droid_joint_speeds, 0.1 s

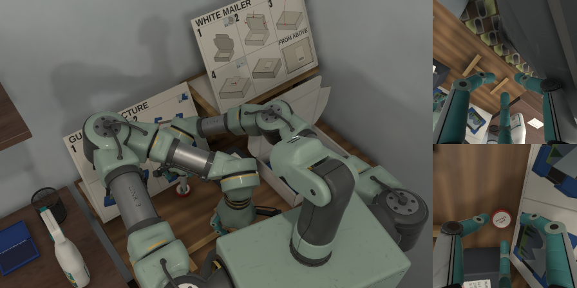R joints 85 -5 -117 53 -100 71 -130, 589 54 926, 8 6 -99, 98 -20 7, 62, tips 0 -39 147, 34 19 147, -34 19 147. L joints 103 10 -99 140 -114 91 -83, 257 20 1089, 0 0 -100, -100 8 0, 39, tips 0 27 146, 24 -14 147, -24 -14 147. Torso joints 491. Base. Camera -243 284 2056, 61 -26 -75, -40 -92 0

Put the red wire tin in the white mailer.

[-0.05, -0.01, -0.01, -0.06, 0.00, -0.02, -0.03, 0.57, 0.000, 0.000, 0.000, 0.000, 0.000, 0.000, 0.000, 0.000, 0.000, 0.00, 0.01, 0.00, 0.00, 0.00, 0.00, 0.00, 0.72, 0.000, 0.000, 0.000, 0.000, 0.000, 0.000, 0.000, 0.000, 0.000, 0.000, 0.000, 0.000, 0.00]
